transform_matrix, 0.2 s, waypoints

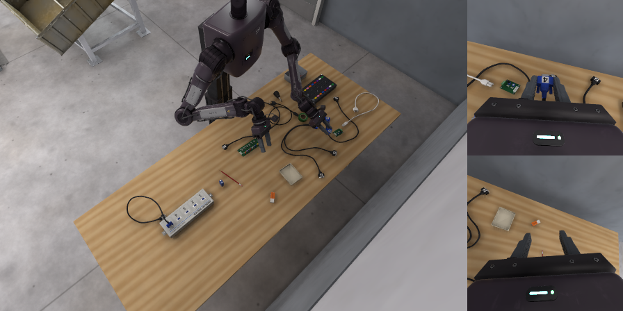R 437 -305 354, 56 -32 -77, 4 -91 41, 58. L 621 124 135, 87 0 -50, 0 -100 0, 33. Base. Camera 724 -926 1505, -29 37 -88, 81 59 -2
right matrix: 0.831 0.042 0.555 0.437 0.261 -0.910 -0.321 -0.305 0.492 0.412 -0.767 0.354; gripper: 0.058
left matrix: 0.498 -0.004 0.867 0.621 -0.003 -1.000 -0.003 0.124 0.867 -0.001 -0.498 0.135; gripper: 0.033
base: 0.000 0.000 0.000

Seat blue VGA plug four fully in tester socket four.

right matrix: 0.830 0.036 0.556 0.437 0.255 -0.912 -0.322 -0.305 0.495 0.409 -0.766 0.354
left matrix: 0.498 -0.004 0.867 0.621 -0.001 -1.000 -0.004 0.124 0.867 0.001 -0.498 0.139; gripper: 0.000
base: 0.000 0.000 0.001
